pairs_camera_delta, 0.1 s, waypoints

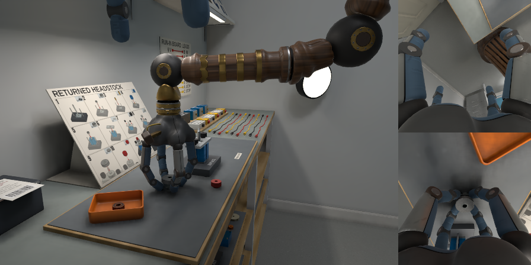R -76 128 725, 0 97 22, -44 -20 87, 36, tips 0 -27 179, 28 0 180, 0 29 179, -28 0 179. L -112 -102 231, 0 97 23, 15 -22 96, 195, tips 0 110 179, 110 0 179, 0 -110 179, -110 0 179. Base. Camera 322, 0 -97 -23

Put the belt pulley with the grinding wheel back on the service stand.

R: position x=+0 y=-2 z=+0 rotation rx=+0.0 ry=-0.3 rz=-0.1 grip=-17 thumb thumb_x=+0 thumb_y=+9 thumb_z=-4 index index_x=-12 index_y=+0 index_z=-7 middle middle_x=+0 middle_y=-11 middle_z=-5 ring ring_x=+11 ring_y=+0 ring_z=-6 | L: position x=+0 y=+0 z=+0 rotation rx=+0.1 ry=+0.0 rz=+0.0 | base forward=+0 left=+0 turn_left=+0.0
